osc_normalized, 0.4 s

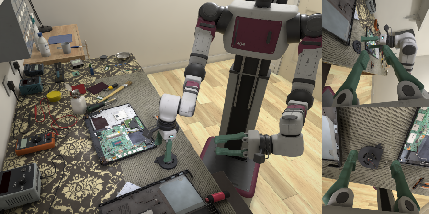R 585 -206 815, 9 -8 -99, -68 -73 0, 81. L 586 1 925, 22 -95 -22, 4 -21 98, 34. Camera 1186 79 1502, -73 -35 -59, -43 90 -1

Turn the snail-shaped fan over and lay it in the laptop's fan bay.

[0.020, 0.079, 0.009, -0.020, -0.011, 0.012, -0.62, 0.000, -0.001, 0.000, 0.000, 0.000, 0.000, 0.32]
